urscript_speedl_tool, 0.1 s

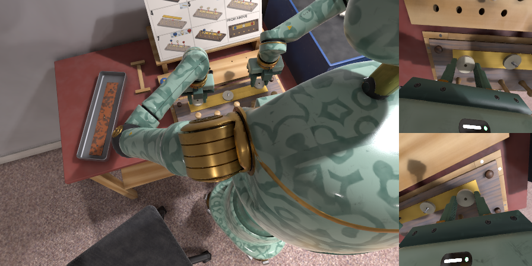R 203 802 536, 0 100 0, 99 0 12, 40. L -28 802 465, 0 100 -1, 99 1 12, 40. Base. Camera 865, -2 92 38, 100 3 0

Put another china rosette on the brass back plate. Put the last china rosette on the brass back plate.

speedl(in_tool([0.000, 0.000, 0.008, 0.00, 0.00, 0.00]), a=5) # right
rq_move(255) # right
speedl(in_tool([0.002, 0.001, 0.009, 0.00, 0.00, 0.00]), a=5) # left
rq_move(185) # left
set_base([0.000, 0.000, 0.00])
